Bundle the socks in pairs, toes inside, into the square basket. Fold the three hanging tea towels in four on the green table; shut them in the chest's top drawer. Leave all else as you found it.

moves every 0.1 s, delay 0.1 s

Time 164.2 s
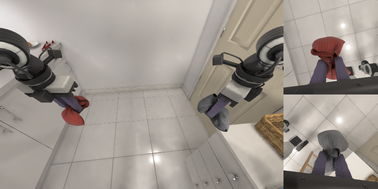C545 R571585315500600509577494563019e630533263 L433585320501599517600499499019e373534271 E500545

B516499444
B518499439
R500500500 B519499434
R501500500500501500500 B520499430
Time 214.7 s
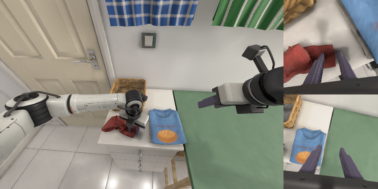C545 R564576318500587550600500499051e633532257 L490637321496600502591505458036e421559301 E500545

L500500500
L500501500
hold
L500501500
L500502500
hold
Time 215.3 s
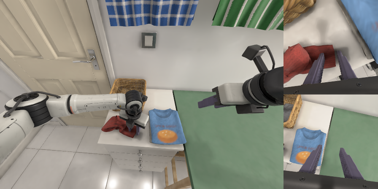C545 R564576318500587550600500499051e633532257 L490638321496600502591505458036e421559301 E500545

L500501500
L500501500
L500502500
hold
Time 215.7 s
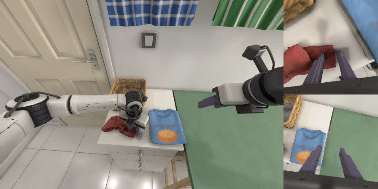C545 R564576318500587550600500499051e633532257 L490638321496600502591505458036e421560301 E500545

hold
L500501500500500500494
L499501501
L498500501500500501488
L497500501
L497501501500500500494
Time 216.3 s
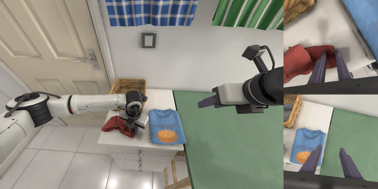C545 R564576318500587550600500499051e633532257 L490638322495600502591506458024e421559301 E500545

L497501501
L497502501500500500494
L497502501
L497502501500500500496
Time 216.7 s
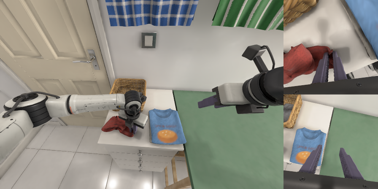C545 R564576318500587550600500499051e633532257 L488638322495600502591506458012e420559301 E500545

L497502502
L497503501500499500495
L496503501
L496503501499500500500
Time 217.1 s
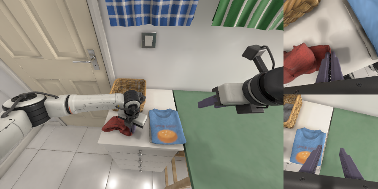C545 R564576318500587550600500499051e633532257 L488638323495600503591505459003e419559301 E500545

hold
hold
hold
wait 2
L498495501499498497500
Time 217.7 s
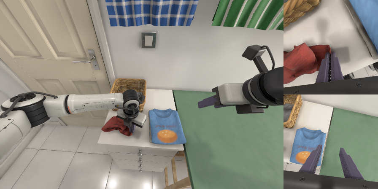C545 R564576318500587550600500499051e633532257 L487638323495600502591505458003e419559301 E500545

L497489501498497494500
L496486502497496493500
L495485502497496493500
L494484503497496492500
